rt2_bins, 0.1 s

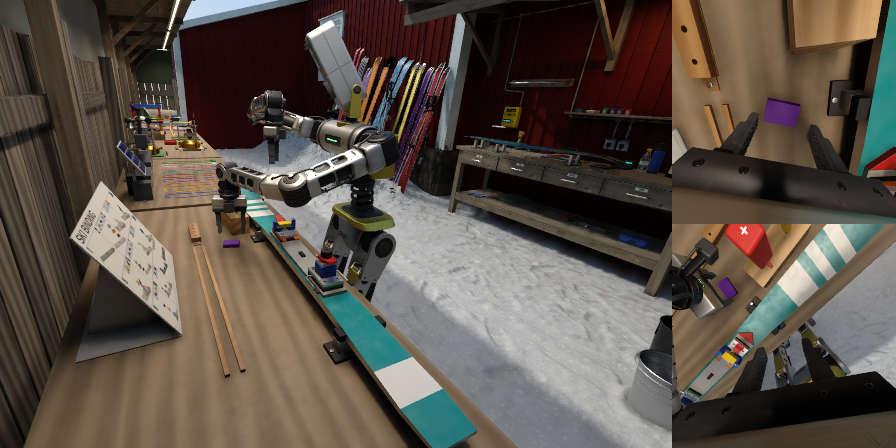R 284 -138 293, 0 0 -100, -52 -86 0, 49. L 467 -58 64, 0 0 -100, -96 27 0, 68. Base. Camera 653 1053 515, -45 -82 -36, -89 46 6

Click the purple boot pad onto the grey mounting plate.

0 128 128 128 128 128 128 141 128 128 127 128 128 128 96 128 128 128
